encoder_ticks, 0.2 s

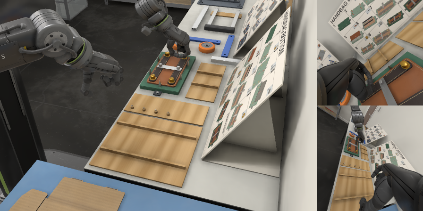R joints 115 70 -103 118 107 -57 -8, 457 -206 206, 0 1 -100, 57 82 1, 39, tips 13 4 97, 13 74 98, 5 37 63, -8 34 55, -18 33 50. L joints 105 55 -121 121 46 -64 85, 512 222 62, 1 6 -100, -100 -8 -2, 0, tips 14 -35 89, 16 -44 90, 6 -37 55, -8 -34 49, -18 -34 44. Torso joints 645. Base. Camera 794 -787 663, -27 75 -61, 95 32 -2
3351,2844,871,3393,3267,1394,1952,39,13,4,97,13,74,98,5,37,63,-8,34,55,-18,33,50,3240,2676,672,3423,2574,1325,3010,0,14,-35,89,16,-44,90,6,-37,55,-8,-34,49,-18,-34,44,645,0,0,2048

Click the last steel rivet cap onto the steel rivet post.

3349,2843,869,3394,3264,1397,1953,39,13,4,96,13,74,98,5,37,63,-8,34,55,-18,33,49,3324,2767,671,3428,2663,1334,2879,13,14,-20,91,14,-61,92,5,-36,61,-8,-34,54,-18,-33,50,647,0,0,2048
